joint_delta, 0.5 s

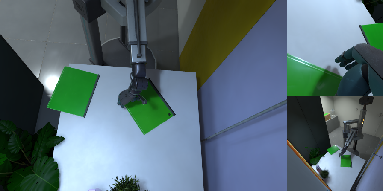R joints 38 72 68 -21 -69 82, 452 -367 814, 10 28 -95, -38 -88 -30, 90, tips 15 -5 122, 21 99 120, 4 101 123, -13 101 120, -28 98 100. Torso joints 707. Camera 736 -682 2030, -20 31 -93, 68 72 9

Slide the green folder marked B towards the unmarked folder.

R366444485315570806503t500478492i500520489m500519491r500521489l499517487
